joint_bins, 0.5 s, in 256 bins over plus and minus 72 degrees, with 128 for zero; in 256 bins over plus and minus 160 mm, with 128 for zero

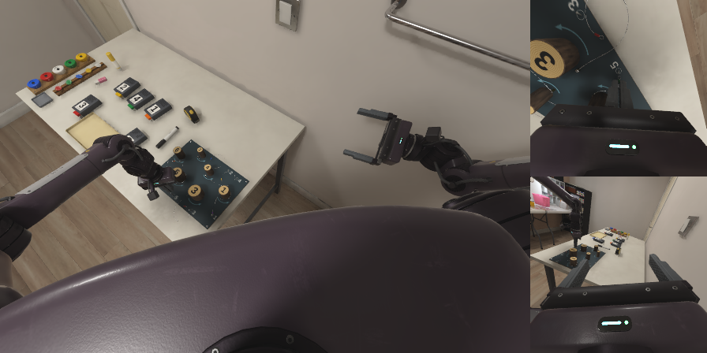R joints -17 102 -52 106 62 44 -120, 393 -334 321, 59 80 -7, 77 -53 37, 110. L joints 51 45 -78 73 -65 -20 112, 481 285 38, 0 0 -100, -3 100 0, 2. Torso joints 853. Base. Camera 115 -15 762, 42 -10 -90, -22 -97 0

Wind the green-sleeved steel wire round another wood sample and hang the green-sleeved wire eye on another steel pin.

128 128 128 128 128 128 128 255 126 128 128 128 130 127 128 1 128 128 128 128
